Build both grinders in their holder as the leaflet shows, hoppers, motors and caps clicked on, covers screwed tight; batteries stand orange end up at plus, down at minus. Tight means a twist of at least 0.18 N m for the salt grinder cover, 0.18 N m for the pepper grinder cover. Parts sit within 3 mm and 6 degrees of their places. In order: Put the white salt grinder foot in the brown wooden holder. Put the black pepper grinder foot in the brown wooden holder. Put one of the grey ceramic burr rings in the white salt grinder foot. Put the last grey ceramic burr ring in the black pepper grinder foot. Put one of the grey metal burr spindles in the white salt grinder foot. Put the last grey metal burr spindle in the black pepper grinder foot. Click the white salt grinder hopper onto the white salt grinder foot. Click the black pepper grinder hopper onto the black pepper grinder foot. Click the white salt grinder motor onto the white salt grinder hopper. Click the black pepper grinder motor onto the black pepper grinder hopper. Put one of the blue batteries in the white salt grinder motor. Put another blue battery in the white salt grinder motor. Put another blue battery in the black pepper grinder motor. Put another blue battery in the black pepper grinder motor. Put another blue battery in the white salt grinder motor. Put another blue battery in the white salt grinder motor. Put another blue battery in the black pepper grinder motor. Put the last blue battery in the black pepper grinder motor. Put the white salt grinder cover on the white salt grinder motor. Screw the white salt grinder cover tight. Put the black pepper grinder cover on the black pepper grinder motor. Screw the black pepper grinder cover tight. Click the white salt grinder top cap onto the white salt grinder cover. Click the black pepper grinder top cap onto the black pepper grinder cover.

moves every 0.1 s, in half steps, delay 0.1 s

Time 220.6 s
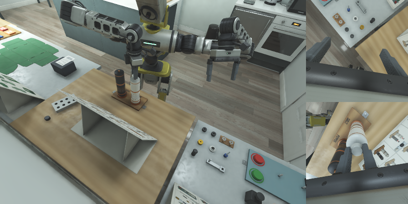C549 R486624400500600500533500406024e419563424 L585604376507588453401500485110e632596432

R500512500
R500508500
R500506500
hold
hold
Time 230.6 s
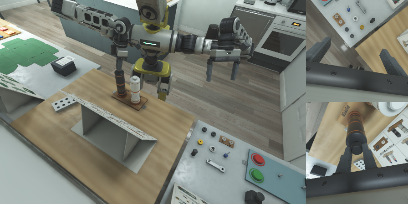C549 R464623413483598494533500406024e404562438 L585604376507588453401500485110e632596432

R498512499
R500514500
R500512500
R500508500
R500506500
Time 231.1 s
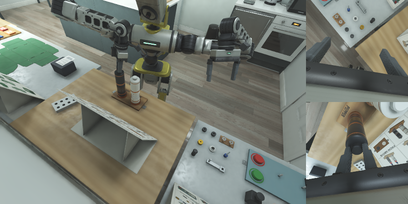C549 R463625413483598494533500406024e404563437 L585604376507588453401500485110e632596432

hold
hold
hold
R500504500
R500510500
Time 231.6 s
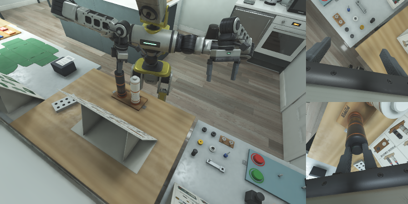C549 R464626413483598494533500406024e404564437 L585604376507588453401500485110e632596432

R500512500
hold
R500506500
R500500500
R500494500
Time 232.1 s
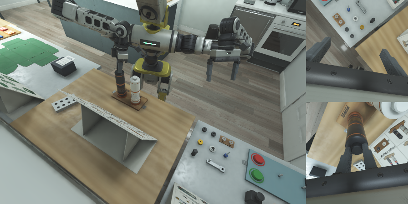C549 R464626413483598494533500406024e404564437 L585604376507588453401500485110e632596432

R500490500
R500488500
hold
hold
hold
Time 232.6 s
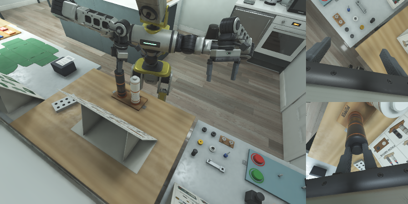C549 R463625413483598494533500406024e404563438 L585604376507588453401500485110e632596432

R500504500
R500510500
R500508500
hold
hold
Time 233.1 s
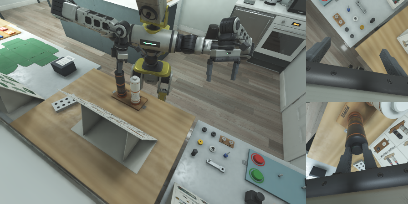C549 R463626413483598494533500406024e404564437 L585604376507588453401500485110e632596432

R500500500500500500515
hold
hold
hold
R502488499
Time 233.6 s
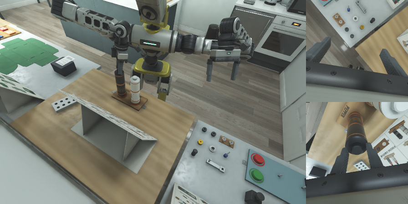C549 R463626413483598494533500406039e404564437 L585604376507588453401500485110e632596432

R507462498
R524444490
R550442479
R570446469
R579454465e576464468
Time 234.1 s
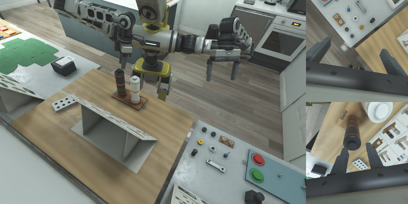C549 R471615409483598494533500406039e410559436 L585604376507588453401500485110e632596432

R572462469e572472475
R557472475e558482480
R539482482
R517492492
hold
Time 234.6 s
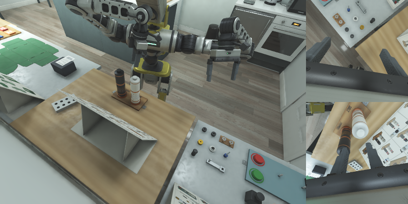C549 R486606403483598494533500406039e427553429 L585604376507588453401500485110e632596432

R500500500
hold
hold
hold
hold
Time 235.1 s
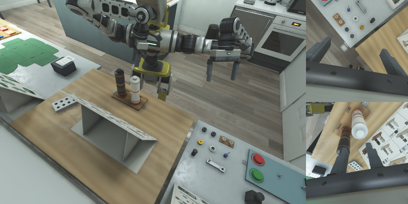C549 R487606403483598494533500406039e427553429 L585604376507588453401500485110e632596432

hold
hold
hold
hold
hold
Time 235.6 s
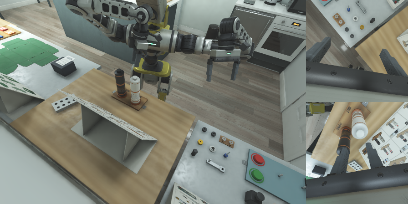C549 R486606403483598494533500406039e427553429 L585604376507588453401500485110e632596432

hold
hold
hold
hold
hold
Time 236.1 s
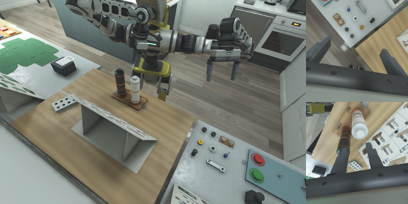C549 R486606403483598494533500406039e427553429 L585604376507588453401500485110e632596432

done
